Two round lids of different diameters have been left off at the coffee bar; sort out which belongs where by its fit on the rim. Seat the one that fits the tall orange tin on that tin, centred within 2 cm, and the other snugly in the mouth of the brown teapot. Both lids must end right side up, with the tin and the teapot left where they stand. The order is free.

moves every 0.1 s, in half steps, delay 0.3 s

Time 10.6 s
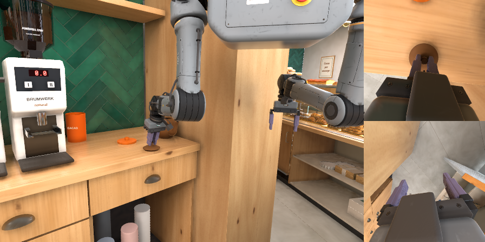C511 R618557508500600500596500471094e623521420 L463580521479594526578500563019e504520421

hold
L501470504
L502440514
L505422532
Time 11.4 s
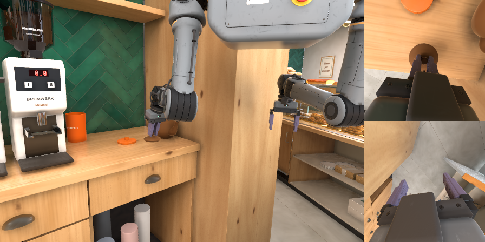C511 R618557508500600500596500471094e623521420 L464567525478594526578500563019e499520423

L520446588
L520454590
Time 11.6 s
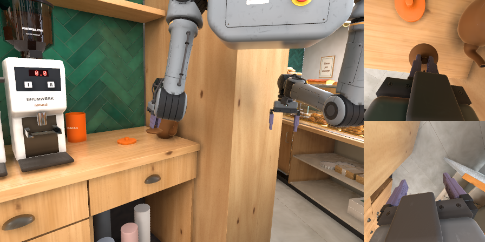C511 R617557508500600500596500471094e623521420 L466558533478594526578500563019e491520428

L523460594
L523468596
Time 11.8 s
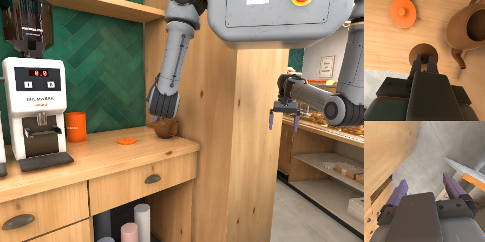C511 R617557508500600500596500471094e623521420 L468552542478594526578500563019e485520438

L523474598
L523484598
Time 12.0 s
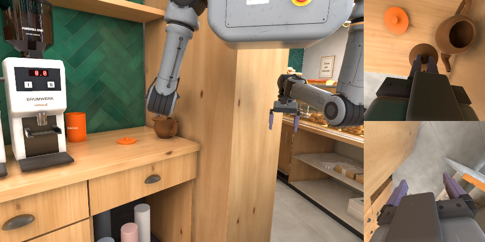C511 R617557508500600500596500471094e623521420 L471547552478594526578500563019e482519449

L523494594
L517510572
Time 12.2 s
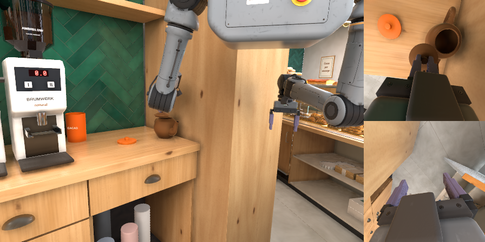C511 R618557508500600500596500471094e623521420 L473544563478594526577500563019e482518460

L513522546
L507518521
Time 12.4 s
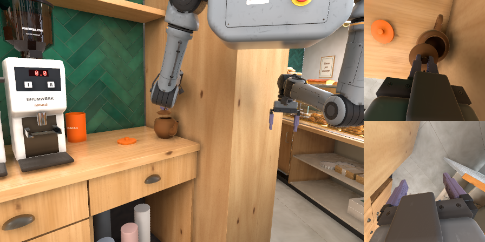C511 R618557508500600500596500471094e623521420 L476543574478594526577501563019e483515470

hold
L500502500
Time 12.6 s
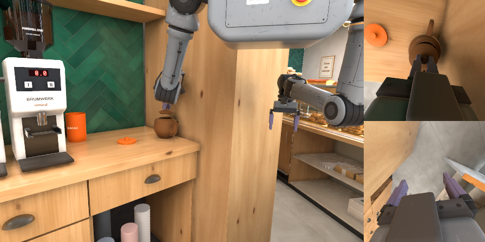C511 R618557508500600500596500471094e623521420 L477544581478594526577500563019e486512478

hold
hold
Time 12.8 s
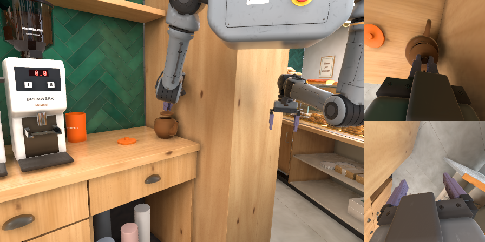C511 R618557508500600500596500471094e623521420 L478545583478594526578500563019e487512480

hold
hold
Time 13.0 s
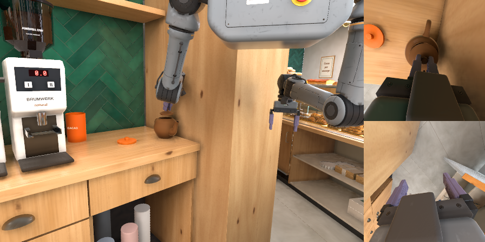C511 R617557508500600500596500471094e623521420 L478546583479594526578500563019e487512480

L492504501
L486510502
L488514502
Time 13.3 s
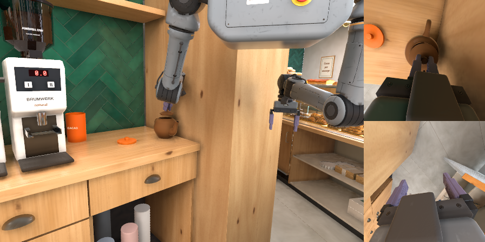C511 R618557508500600500596500471094e623521420 L478546583479594526578500563019e487512480

L496516501
L500518500
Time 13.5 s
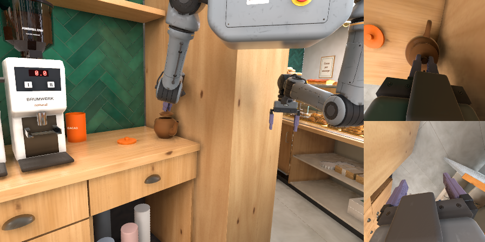C511 R618557508500600500596500471094e623521420 L477546583479594526578500563019e487512480

L500518500
L500516500
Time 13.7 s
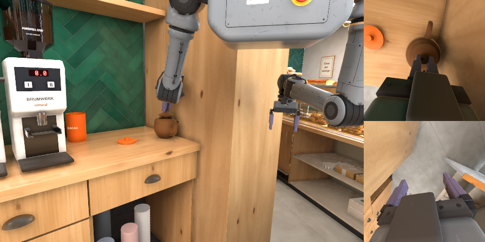C511 R617557508500600500596500471094e623521420 L476548583479594526578500563019e487512480

L500514500502500500523
L500508500
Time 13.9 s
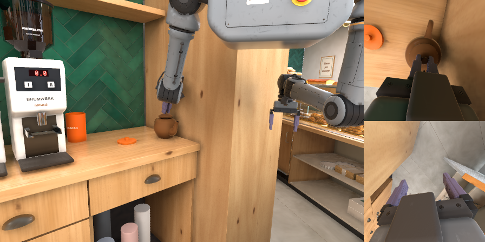C511 R618557508500600500596500471094e623521420 L476550583479594526578500563019e488512480

hold
hold
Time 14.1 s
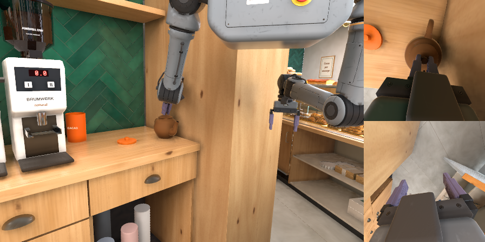C511 R618557508500600500596500471094e623521420 L476552583479594526578500563019e488512479

hold
hold
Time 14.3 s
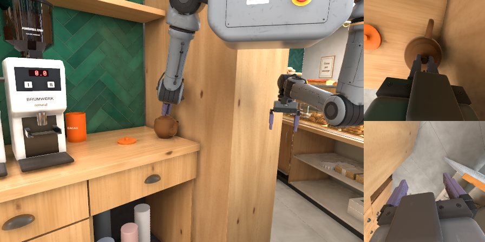C511 R618557508500600500596500471094e623521420 L476552583479594527578499563019e489512479

hold
hold
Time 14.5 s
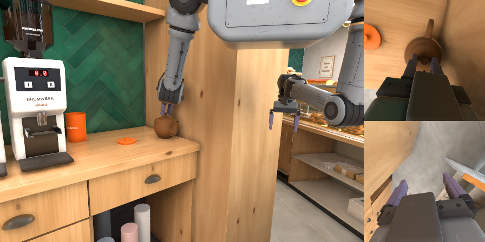C511 R618557508500600500596500471094e623521420 L476553583479594527578500563042e489513479

L493476495500500502508
L483452484500498502500
L460456466503494504500
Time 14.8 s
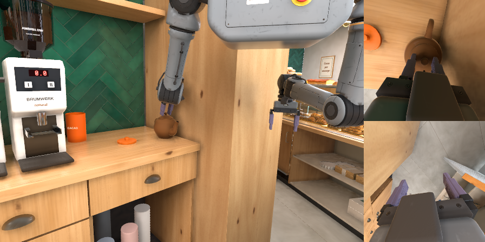C511 R618557508500600500596500471094e623521420 L476552583479594527578499563042e489513479

L439474447505490505500
L431500436505488505500
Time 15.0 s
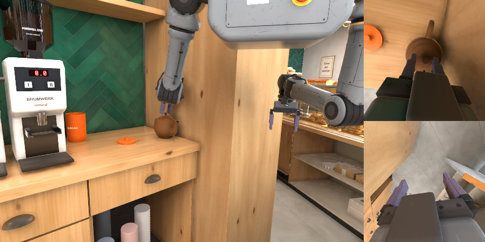C511 R618557508500600500596500471094e623521420 L475549582478594527578500563042e488512479

L429518436505488505500
L430532438505488505500
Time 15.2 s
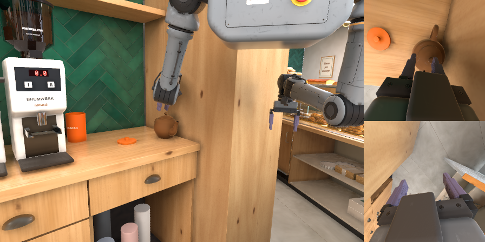C511 R618557508500600500596500471094e623521420 L470545578476593528576500565049e485513476

L432540440505488507500
L434546442505486507500
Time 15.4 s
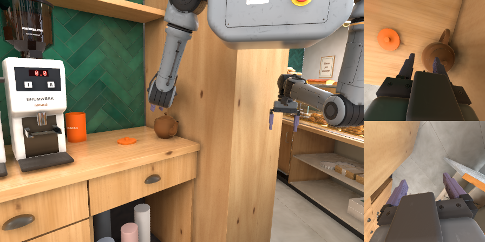C511 R617557508500600500596500471094e623521420 L462545570473592529573500569050e481515469

L436548443505486505500
L438552443505488505500
